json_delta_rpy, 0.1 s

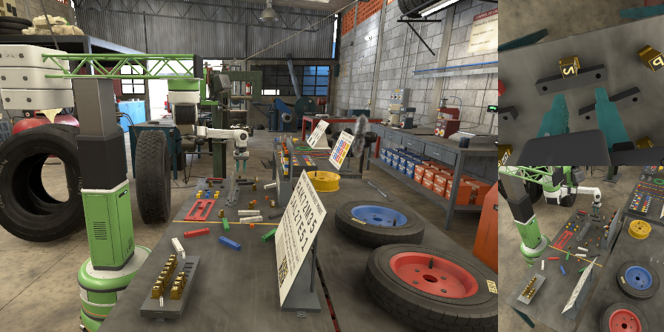R 560 466 82, 0 0 -100, 100 -3 0, 32. Base. Camera 703 -1382 588, -5 97 -25, 100 5 1

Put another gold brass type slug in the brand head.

{"arm": {"position": {"x": -1.0, "y": 4.4, "z": -5.0}, "rotation": {"roll": 0.0, "pitch": -0.1, "yaw": 0.8}}}
